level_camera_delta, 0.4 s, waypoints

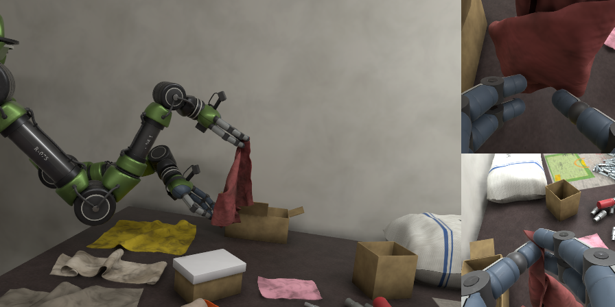R 41 114 1072, 86 48 -18, -21 1 -98, 0, tips 0 -5 147, 12 5 148, -12 7 148. L -33 339 1089, 81 56 -18, -21 0 -98, 22, tips 0 21 145, 12 -18 146, -12 -18 146. Camera 444, 1 14 99, 100 -8 0

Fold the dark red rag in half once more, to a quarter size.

R500500499500500500500t500512494i500489495m500491496 L489498502500500500509t500504500i500494500m500495500
